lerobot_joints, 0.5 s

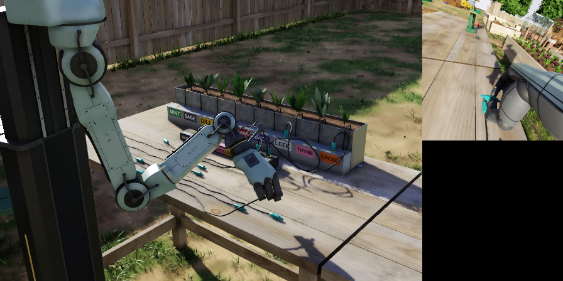R joints -47 7 119 -40 -101 73, 507 267 65, 25 19 -95, 78 -62 8, 1, tips 22 40 128, 25 66 131, 8 54 76, -14 52 68. Torso joints 640. Base. Camera 981 -863 760, -48 79 -38, 86 51 -3
{"j1.pos": -47.1, "j2.pos": 7.2, "j3.pos": 119.2, "j4.pos": -40.4, "j5.pos": -100.6, "j6.pos": 73.5, "grip.pos": 1, "thumb_x.pos": 21.8, "thumb_y.pos": 40.0, "thumb_z.pos": 128.2, "index_x.pos": 24.7, "index_y.pos": 65.7, "index_z.pos": 131.0, "middle_x.pos": 8.3, "middle_y.pos": 54.0, "middle_z.pos": 76.0, "ring_x.pos": -13.5, "ring_y.pos": 51.7, "ring_z.pos": 67.5, "t1.pos": 639.7, "forward.pos": 0.0, "left.pos": 0.0, "turn_left.pos": 0.0}

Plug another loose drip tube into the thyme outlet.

{"j1.pos": -58.0, "j2.pos": 6.9, "j3.pos": 128.0, "j4.pos": -27.9, "j5.pos": -97.4, "j6.pos": 31.9, "grip.pos": 0, "thumb_x.pos": 26.0, "thumb_y.pos": 61.1, "thumb_z.pos": 117.2, "index_x.pos": 29.0, "index_y.pos": 45.5, "index_z.pos": 117.2, "middle_x.pos": 8.3, "middle_y.pos": 54.3, "middle_z.pos": 76.2, "ring_x.pos": -13.5, "ring_y.pos": 51.0, "ring_z.pos": 67.4, "t1.pos": 639.7, "forward.pos": 0.0, "left.pos": 0.0, "turn_left.pos": 0.0}
